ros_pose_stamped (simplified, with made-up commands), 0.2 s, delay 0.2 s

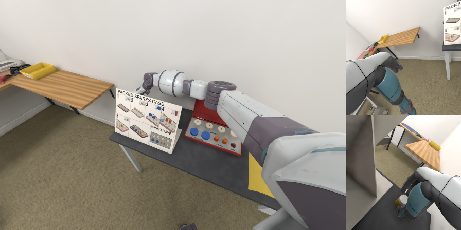R 882 -47 854, -3 2 -100, 53 85 0, 47, tips 21 25 153, 30 92 155, 5 92 155. L 421 550 1114, 0 0 -100, -100 0 0, 119, tips 21 13 152, 30 -130 154, 6 -130 154. Base. Head -22 48. Camera 163 -29 1487, 62 -25 -74, -38 -93 0
right_pose: {position: {x: 0.8818, y: -0.0466, z: 0.8543}, orientation: {x: -0.274, y: -0.961, z: -0.005, w: 0.019}}
right_gripper: {position: 0.0465}
right_thumb: {thumb_x: 0.0209, thumb_y: 0.0249, thumb_z: 0.1531}
right_index: {index_x: 0.0299, index_y: 0.0915, index_z: 0.1547}
right_middle: {middle_x: 0.0055, middle_y: 0.0920, middle_z: 0.1545}
left_pose: {position: {x: 0.4214, y: 0.5504, z: 1.1136}, orientation: {x: 0.707, y: -0.707, z: 0.002, w: 0.000}}
left_gripper: {position: 0.1190}
left_thumb: {thumb_x: 0.0214, thumb_y: 0.0135, thumb_z: 0.1519}
left_index: {index_x: 0.0299, index_y: -0.1296, index_z: 0.1536}
left_middle: {middle_x: 0.0057, middle_y: -0.1301, middle_z: 0.1545}
base: {forward: 0.0000, left: 0.0000, turn_left: 0.000}
head: {pan: -0.385, tilt: 0.838}

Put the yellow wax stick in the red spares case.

right_pose: {position: {x: 0.8818, y: -0.0466, z: 0.8441}, orientation: {x: -0.274, y: -0.961, z: -0.006, w: 0.018}}
right_gripper: {position: 0.0470}
right_thumb: {thumb_x: 0.0211, thumb_y: 0.0245, thumb_z: 0.1531}
right_middle: {middle_x: 0.0055, middle_y: 0.0917, middle_z: 0.1545}
left_pose: {position: {x: 0.4212, y: 0.5503, z: 1.1139}, orientation: {x: 0.707, y: -0.707, z: 0.002, w: 0.000}}
head: {pan: -0.384, tilt: 0.837}
